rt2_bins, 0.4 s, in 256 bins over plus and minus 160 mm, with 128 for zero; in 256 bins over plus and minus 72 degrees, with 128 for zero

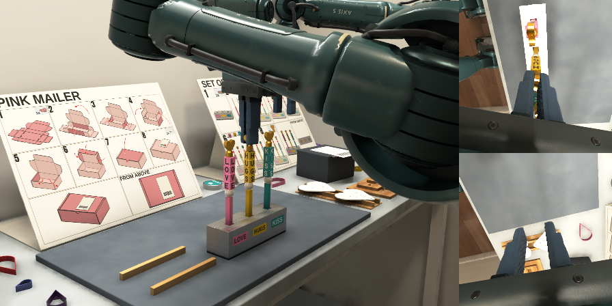R 499 -208 228, 0 0 -100, 100 -2 0, 25. L 423 10 206, -1 0 -100, 95 -30 -1, 6. Base. Camera -101 686 370, 63 -75 -22, -76 -65 1

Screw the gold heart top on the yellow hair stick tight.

0 128 128 128 128 128 128 198 128 128 128 128 128 121 206 128 128 128
